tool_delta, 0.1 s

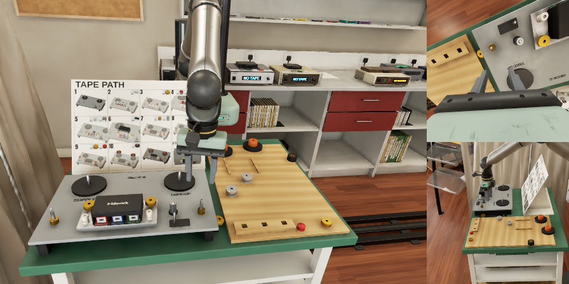R -11 391 576, 0 100 -1, -99 0 11, 47. Base. Camera 509, 2 45 89, 100 -5 0

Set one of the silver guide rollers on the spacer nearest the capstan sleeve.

R464467504500499497500 B500500500
